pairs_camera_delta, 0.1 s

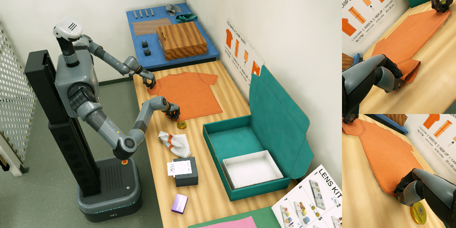R 4 18 1722, 5 73 68, 67 -53 51, 0, tips 16 46 120, 24 53 123, 6 56 124, -13 51 121. L -147 -189 1952, 6 73 68, -100 4 5, 0, tips 16 -43 121, 24 -55 124, 6 -55 123, -13 -51 121. Base. Camera 1214, -6 -72 -69

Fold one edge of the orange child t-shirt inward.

R: position x=+1 y=+2 z=+2 rotation rx=-0.2 ry=-0.1 rz=+0.2 thumb thumb_x=+4 thumb_y=+20 thumb_z=-10 index index_x=-1 index_y=-12 index_z=-6 middle middle_x=+0 middle_y=-8 middle_z=-3 ring ring_x=+0 ring_y=+0 ring_z=+0 | L: position x=+0 y=+2 z=+3 rotation rx=+0.1 ry=-0.3 rz=+0.2 thumb thumb_x=+4 thumb_y=-23 thumb_z=-11 index index_x=-1 index_y=+16 index_z=-7 middle middle_x=+0 middle_y=+7 middle_z=-3 ring ring_x=+0 ring_y=+0 ring_z=+0 | base forward=+0 left=+0 turn_left=+0.0
